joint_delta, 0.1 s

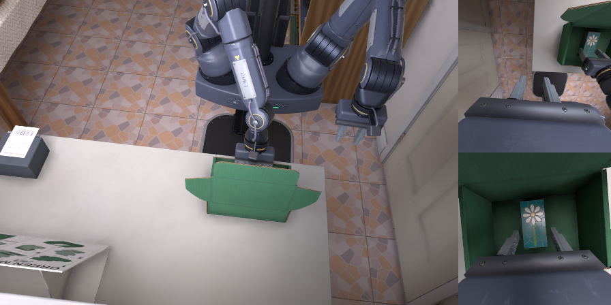R joints -38 50 -12 103 -52 25 74, 507 -1 811, 41 0 -91, 0 -100 0, 66. L joints -24 19 -22 88 -13 77 5, 461 233 1019, -1 0 -100, -3 -100 0, 36. Torso joints 449. Base. Camera 1084 -56 1790, -57 -2 -82, -11 99 5

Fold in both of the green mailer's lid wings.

R509463526497522541466500 L499499500501500500501500 B500500500
